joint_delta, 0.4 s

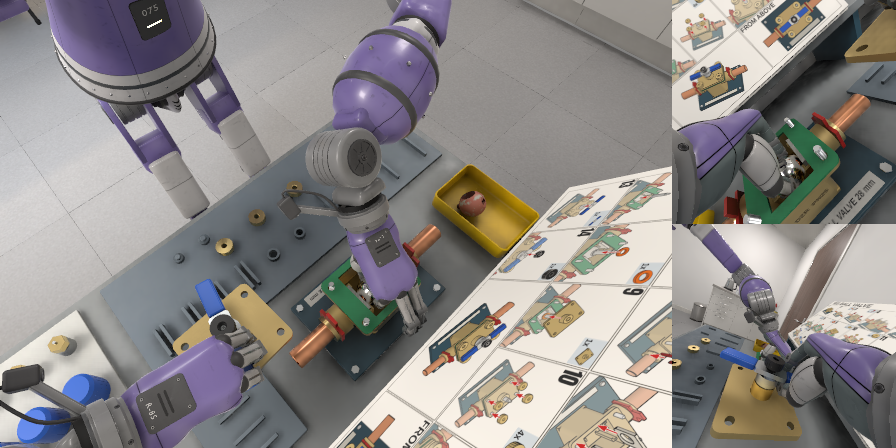R joints 112 50 -122 71 -3 58 82, 518 -184 143, -7 46 -89, 25 87 43, 0, tips 16 45 121, 24 51 124, 5 41 118, -11 43 56. L joints 87 24 -91 93 27 -63 72, 554 -2 44, 8 0 -100, -98 21 -8, 47, tips 15 -17 124, 17 -52 126, 4 -106 125, -12 -107 122. Torso joints 472. Base. Camera 655 -160 605, -37 30 -88, 66 75 -2

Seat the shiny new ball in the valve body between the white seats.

R507503497506498500507500t501526487i494479489m499494495r500500501 L499504500507498497503527t502528498i500499500m500500500r500501500 B500500500
